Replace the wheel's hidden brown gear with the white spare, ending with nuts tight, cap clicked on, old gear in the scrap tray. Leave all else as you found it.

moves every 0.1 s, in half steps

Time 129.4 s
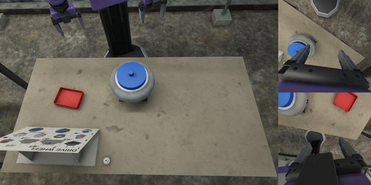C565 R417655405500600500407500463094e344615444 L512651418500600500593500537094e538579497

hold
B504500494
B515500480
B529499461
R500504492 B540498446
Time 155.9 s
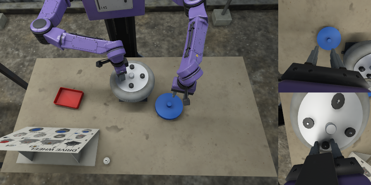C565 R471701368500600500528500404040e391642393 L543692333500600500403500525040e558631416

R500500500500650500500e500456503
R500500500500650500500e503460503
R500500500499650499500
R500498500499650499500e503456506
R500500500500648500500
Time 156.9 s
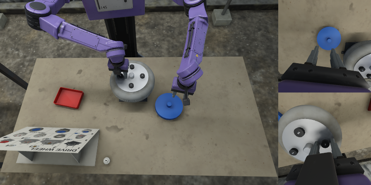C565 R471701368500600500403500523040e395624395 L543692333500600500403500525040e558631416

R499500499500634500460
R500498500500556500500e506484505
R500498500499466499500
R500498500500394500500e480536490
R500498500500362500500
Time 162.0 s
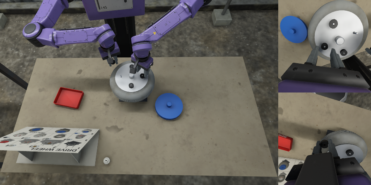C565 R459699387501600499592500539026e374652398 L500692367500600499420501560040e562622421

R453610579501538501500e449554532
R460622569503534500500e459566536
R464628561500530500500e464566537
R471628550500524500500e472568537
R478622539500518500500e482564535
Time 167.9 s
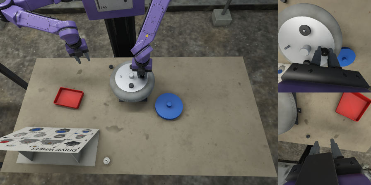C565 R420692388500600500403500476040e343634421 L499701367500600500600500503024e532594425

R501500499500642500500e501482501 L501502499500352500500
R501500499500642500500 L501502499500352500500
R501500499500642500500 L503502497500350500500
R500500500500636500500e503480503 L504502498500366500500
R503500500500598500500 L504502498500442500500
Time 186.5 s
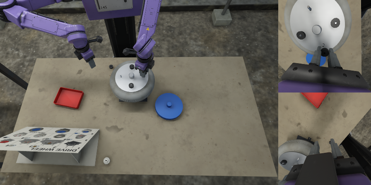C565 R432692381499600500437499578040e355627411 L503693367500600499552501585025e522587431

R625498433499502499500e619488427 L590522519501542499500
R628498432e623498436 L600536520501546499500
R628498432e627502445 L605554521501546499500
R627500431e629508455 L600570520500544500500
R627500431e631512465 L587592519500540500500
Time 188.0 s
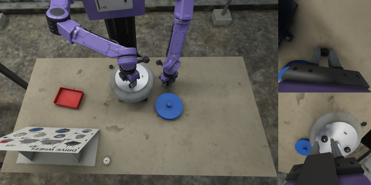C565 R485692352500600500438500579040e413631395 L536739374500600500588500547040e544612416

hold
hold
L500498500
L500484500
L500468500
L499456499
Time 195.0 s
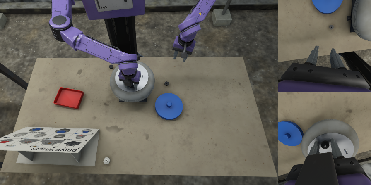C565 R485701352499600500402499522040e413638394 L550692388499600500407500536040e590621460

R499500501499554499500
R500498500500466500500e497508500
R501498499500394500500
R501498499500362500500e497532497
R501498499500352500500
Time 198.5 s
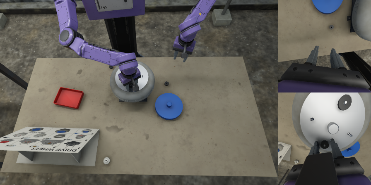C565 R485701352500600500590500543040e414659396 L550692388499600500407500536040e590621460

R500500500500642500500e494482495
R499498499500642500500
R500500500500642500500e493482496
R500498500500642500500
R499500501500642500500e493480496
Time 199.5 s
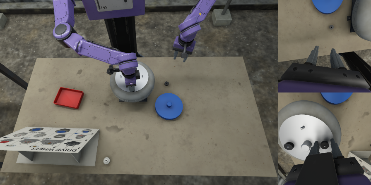C565 R485701352500600499513499401040e412650394 L550692388499600500407500536040e590621460

R499500501500642500500e496480499
R500498500500642500500
R499500499501642499500
R499498499501642499500e499472499
R499500499501642499500
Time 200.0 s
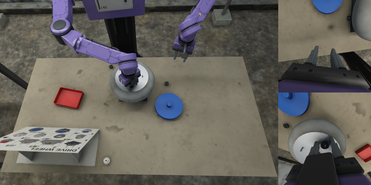C565 R485701352500600500418500443040e412644394 L550692388499600500407500536040e590622460

R500500500500640500500e499478501
R500500500500640500500
R501500501500640500500e500474503
R500498500500642500500
R499500501500642500500e503470503
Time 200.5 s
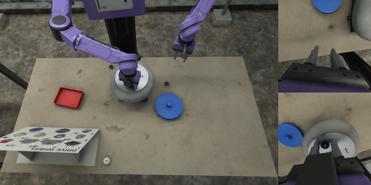C565 R485701352500600500404500527040e412639394 L550693388499600500407500536040e590622460

R500498500500628500460
R500500500500552500500e501492501
R500500500500464500500
R500498500500394500500e491528498
R500498500500362500500
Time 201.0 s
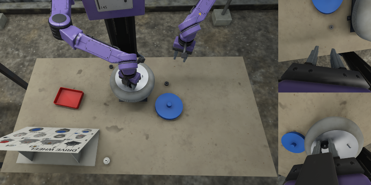C565 R485701352499600500409499542025e413637394 L550692388499600500407500536040e590622460

R500498500500352500500e496538496
R500498500501348499500
R500498500501350499500e499532499
R500500500500350500500
R500500500500350500500e503532500
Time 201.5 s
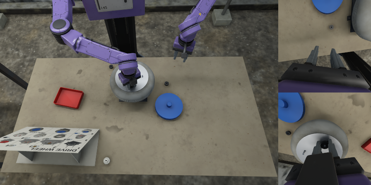C565 R485701352500600500413500451025e412644394 L550693388499600500407500536040e590622460

R501500499500350500500
R501500499500350500500e503532503
R501500499500350500500
R501500499500350500500e506532503
R500500500500350500500
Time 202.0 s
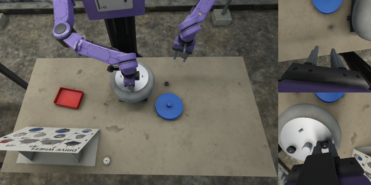C565 R485701352500600500509500400025e412649394 L550692388499600500407500536040e590622460

R500500500500352500500e504532504
R500500500500352500500
R501500499500350500500e509528505
R501500499500350500500
R501500499500350500500e510526507
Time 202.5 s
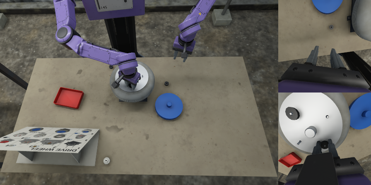C565 R485701352500600500591500458025e413655395 L550692388499600500407500536040e590622460

R501500499500350500500
R501500499500350500500e510524507
R501500499500350500500
R501500499500350500500e512524508
R501500499500350500500
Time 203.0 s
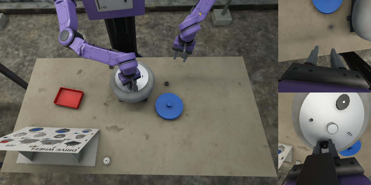C565 R485701352500600500582500557025e414659396 L550692388499600500407500536040e590622460

R501500499500350500500e513524509
R501500499500358500500
R501500499500398500500
R501500499500442500500
hold
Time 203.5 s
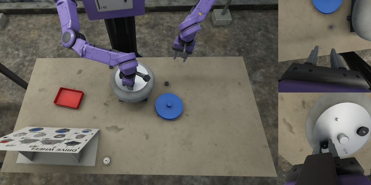C565 R485701352500600500520500598025e416662397 L550692388499600500407500536040e590622460

hold
hold
hold
R501500499500548500515e497498500
R501500499500594500500
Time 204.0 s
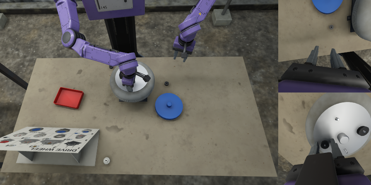C565 R485701352500600500529500596040e416662397 L550692388499600500407500536040e590622460

R500500500500632500500e494488495
R499500501500644500500
R499500501500648500500e488484495
R500500500500650500500
R500500500500650500500e495480493
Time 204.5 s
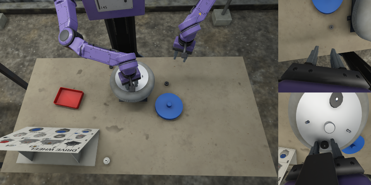C565 R485701352500600500596500527040e414659396 L550692388499600500407500536040e590622460

R500498500500650500500
R499500501500650500500e494482495
R499498501500650500500
R499500501500650500500e496482496
R500500500500648500500
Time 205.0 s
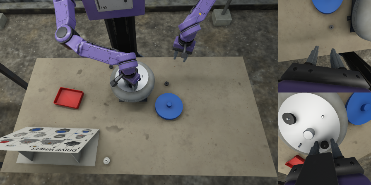C565 R485701352500600500571500430040e412654395 L550692388499600500407500536040e590622460

R500500500500648500500e498478496
R500500500500650500500
R500500500500650500500e497474497
R499500499501650499500
R500500500501650499500e500476497
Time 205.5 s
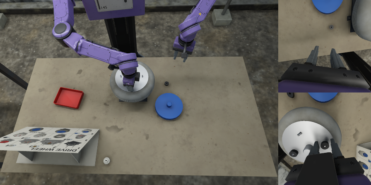C565 R485701352500600500476500403040e412649394 L550692388499600500407500536040e590622460

R499498499501650499500
R500498500500650500500e497472500
R500498500500648500500
R499500501500648500500e501476499
R499500501500648500500
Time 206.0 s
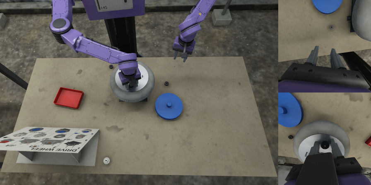C565 R485701352500600500407500462040e412643394 L550692388499600500407500536040e590622460

R499500501500650500500e501472501
R500498500500650500500
R500500500500650500500e506472503
R500498500499634499460
R500500500500556500500
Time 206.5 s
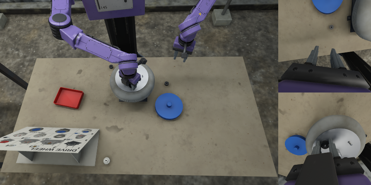C565 R485701352499600500425500566025e413637394 L550692388499600500407500536040e590622460

R500500500500466500500e494512500
R501500499501396499500
R501500499501364499500e494532497
R501500499500352500500e497534497
R501500499500348500500
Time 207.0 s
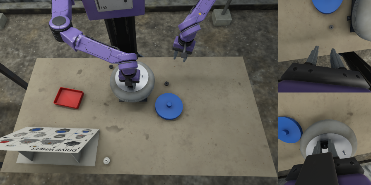C565 R485701352500600500400500502024e412640394 L550692388499600500407500536040e590622460

R501500499500348500500e497532500
R501500499500348500500
R501500499500348500500e499536501
R501500499500348500500
R501500499500348500500e504532501
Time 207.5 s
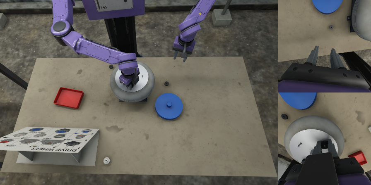C565 R484701352500600500448500414024e412646394 L550692388499600500407500536040e590621460

R501500499500348500500
R501500499500348500500e506532503
R501500499500348500500
R501500499500350500500e506532505
R503500500500350500500
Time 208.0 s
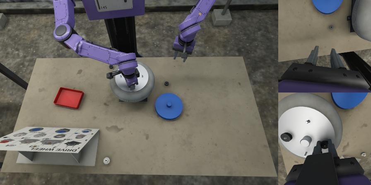C565 R484701352500600500548500412024e412652394 L550692388499600500407500536040e590622460

R503500500500348500500e509528505
R503500500500348500500
R503500500500348500500e510528507
R501500501500348500500
R501500501500348500500e509528508
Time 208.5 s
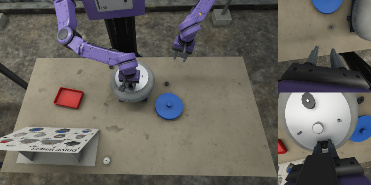C565 R485701352500600500600500497024e413657395 L550692388499600500407500536040e590622460

R500500500500348500500
R500500500500348500500e512526508
R500500500500348500500
R500500500500350500500e510524509
R500500500500358500500
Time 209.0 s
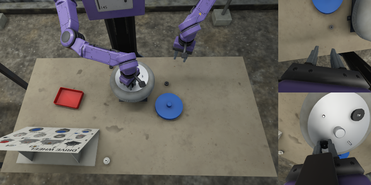C565 R485701352500600500552500586024e415661397 L550692388499600500407500536040e590622460

R500494500500396500500
R500490500
R500490500
hold
hold
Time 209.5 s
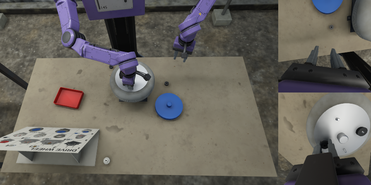C565 R485699352500600500519500598024e416662397 L550692388499600500407500536040e590622460

hold
R500482500 L483500498
R497464500e500486497 L460500496
R490448499500504500500e495478493 L426500493
R479446497500508500500 L396498490
R456464492500518500500 L373498488
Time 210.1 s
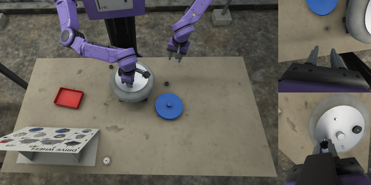C565 R484693352500600500521500598024e415659396 L541692387500600500407500536040e586617454

R431488489500528500500 L359498486e432450412
R409510485500538500500 L353500486500498500500e422454408
R394524483500546500500 L349500485e413460408
R387534482500548500500 L350500484e405466412
R384544482501550501500 L352500485e401472419
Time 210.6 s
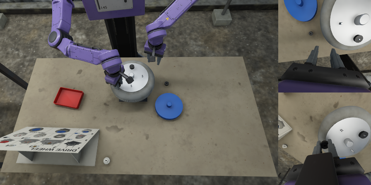C565 R469693349500600499542501591024e399660395 L515692384501600500407501536040e570607436

R386558483501548501500 L359498486e400480426
R390574485501546501500 L368498489
R403594485500542500500e431554532 L393498490
R416612489500536500500e445562537 L423500493
R429622490500532500500e458564538 L456500495
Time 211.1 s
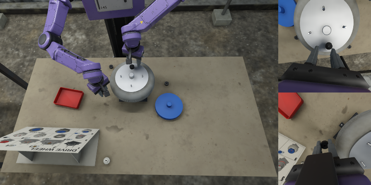C565 R445709346500600500570500571024e383669400 L488692382501600500407501536040e552604424

R436628491500528500500e467558537
R450626493500522500500e478552534
R460620494499516501500e490546529
R479596497e500536521
R489572498e504524514
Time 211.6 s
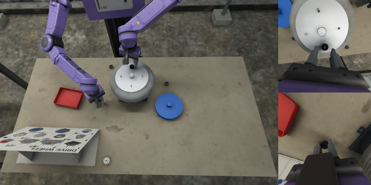C565 R436732344500600501580500560024e379679406 L485692381500600500406500535040e550604423

R497540500e503514508
R500520500499500499516
hold
hold
hold
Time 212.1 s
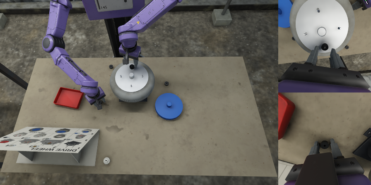C565 R435739344500600500580500560040e379681407 L485692381500600500406500535040e550604423

R500498500
R500484500
R500468500
R500456500
R501454501e495486493
R500468500
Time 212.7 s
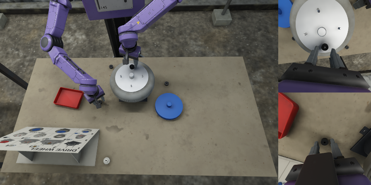C565 R435734344500600499580500559040e378679406 L485692381500600500406500535040e550604423

R500482500
hold
hold
hold
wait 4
R497486497500506500510 L500518500
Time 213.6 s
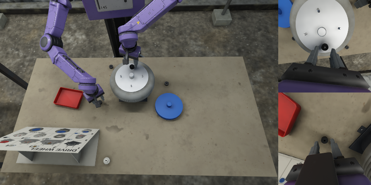C565 R435731344500600500580500559040e378678406 L485692381500600500406500535040e550604423

R493470493500514500500 L500534500
R486444485500526500500 L500548500
R482422478500538500500e495464482 L500548500
R479404473500546500500e495456479 L500534500
R479394470500550500500e497448476 L499518501500492500460
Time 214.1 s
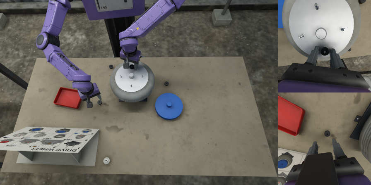C565 R432720341500600500590500544050e377673404 L485700381500600500407500535040e549607420

R477390469501550501500e500442476 L500506503500452500500
R476390470501550501500 L501500501500408500500
R476394470500550500500 L501500501500372500500
R479402473500546500500 L501500501500356500500e453450517
R482420478500538500500 L501500501500352500500
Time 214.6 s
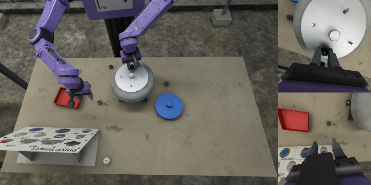C565 R428699335500600500599500510050e376660399 L485701381500600500403500477024e544601422

R488442484500526500500 L501500501500350500500
R494466492500516500500 L501500501500350500500
L501500501501350499500
L501500501501350499500
L501500501501350499500
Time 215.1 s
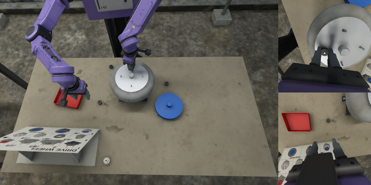C565 R426691333500600500600500498050e376655398 L485701381499600500471500404024e531592427

L501500501501350499500
L503500503501350499500
L503502503501352499500
L503502503501352499500
L503502503501352499500
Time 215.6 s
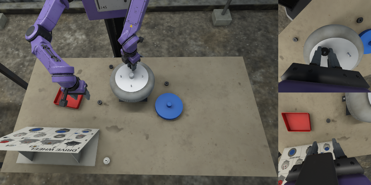C565 R426691333500600500600500498050e376655398 L485701381500600500575500434024e516586432

L503502503501350499500e447496520
L503502503500350500500e471498511
L503502503500350500500e490500505
L503502503501352501500e500500500
L501502501501352501500e501502499
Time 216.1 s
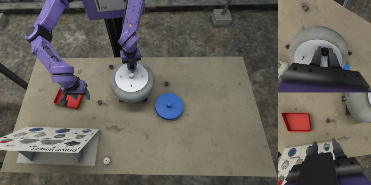C565 R426691333500600500600500498050e376655398 L485701381500600499595500532024e509586435

L500502503501352501500e500500500
L500502503501350501500e501500499
L500502503501350501500e500500500
L500502503501366501500e504500498
L500502503500442500500e524502492
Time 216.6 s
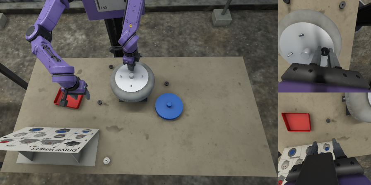C565 R426691333500600500600500498050e376655398 L485701381500600500524500597024e509586435

R500500500 L500502503500532500516
L500502503500602500500
L500500500500634500500
L500500500500642500500
L499498499500644500500e575524471
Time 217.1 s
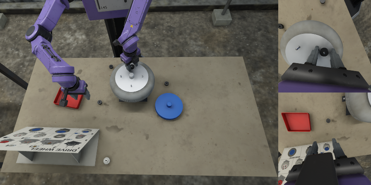C565 R426691333500600500600500498050e376655398 L485701381500600500580500559040e519587431

L500500500500646500500
L501500499500646500500
L501500499500644500500
L500500500500644500500e569542474
L500500500500644500500
